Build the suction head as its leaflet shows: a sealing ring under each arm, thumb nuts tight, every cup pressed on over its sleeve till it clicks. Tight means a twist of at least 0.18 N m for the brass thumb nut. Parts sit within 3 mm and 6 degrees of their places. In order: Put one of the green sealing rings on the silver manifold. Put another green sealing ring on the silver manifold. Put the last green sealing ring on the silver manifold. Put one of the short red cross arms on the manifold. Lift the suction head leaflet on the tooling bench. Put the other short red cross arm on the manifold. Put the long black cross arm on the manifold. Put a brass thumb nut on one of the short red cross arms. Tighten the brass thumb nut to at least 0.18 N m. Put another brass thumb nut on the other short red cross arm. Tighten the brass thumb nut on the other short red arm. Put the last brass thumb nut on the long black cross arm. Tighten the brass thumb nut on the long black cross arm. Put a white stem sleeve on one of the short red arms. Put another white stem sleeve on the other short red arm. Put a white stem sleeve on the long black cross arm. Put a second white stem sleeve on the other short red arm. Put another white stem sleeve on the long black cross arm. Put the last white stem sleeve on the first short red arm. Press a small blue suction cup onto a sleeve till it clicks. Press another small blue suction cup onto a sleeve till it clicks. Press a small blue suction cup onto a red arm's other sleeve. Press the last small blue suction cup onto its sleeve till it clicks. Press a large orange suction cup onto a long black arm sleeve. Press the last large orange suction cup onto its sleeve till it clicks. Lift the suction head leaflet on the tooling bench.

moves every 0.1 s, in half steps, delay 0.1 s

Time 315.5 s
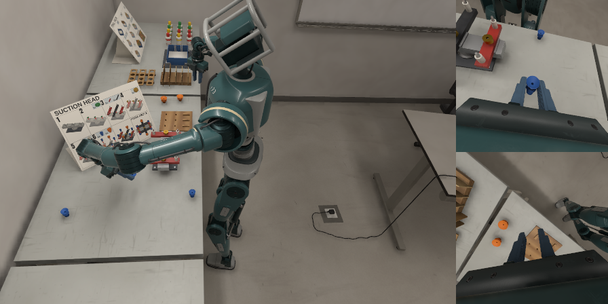C546 R474734613500600500583500444025e547670630 L419749454572569505507500400023e434677412

L525474571510438467500
L525472571514438466500
L525474576517440469500
L525476582517446475500
L525486576514460483500
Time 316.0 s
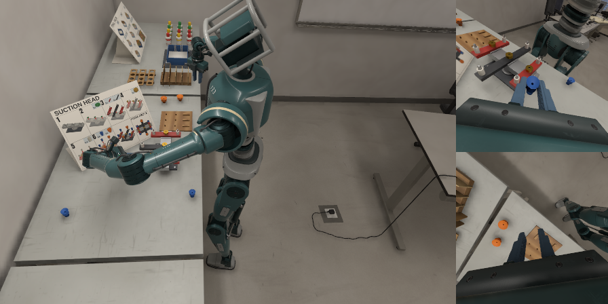C546 R474734613500600500583500444025e547670630 L425743472575545549555500416023e438683406

L521502564510476490500
L514514540506488497500
L507518518
L503512506
hold
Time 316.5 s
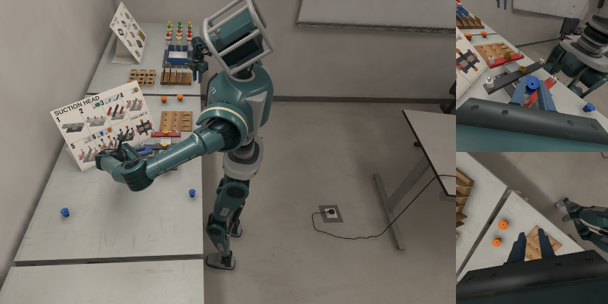C546 R474734613500600500583500444025e547670630 L430743486566534567571500430023e440687404

L500502500500500500500
hold
hold
L499502499
L497504500
L499508501
